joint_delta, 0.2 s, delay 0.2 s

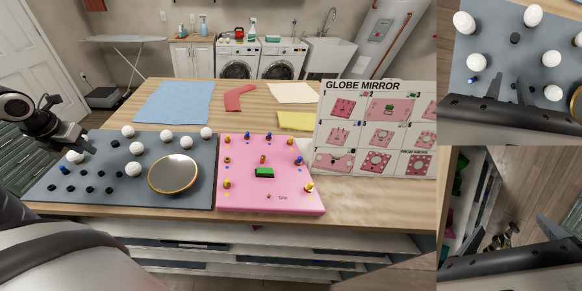R joints 123 109 -118 137 -103 95 -121, 273 -402 1016, 15 -8 -98, -50 -87 0, 110. L joints 85 125 -94 116 83 -62 17, 240 569 998, 32 13 -94, 40 -92 0, 31. Torso joints 473. Base. Head 28 43. Camera 113 39 1351, 65 34 -68, 47 -88 0

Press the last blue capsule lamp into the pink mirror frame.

R500500500500500501500500 L508556469391566528326500 B500500500
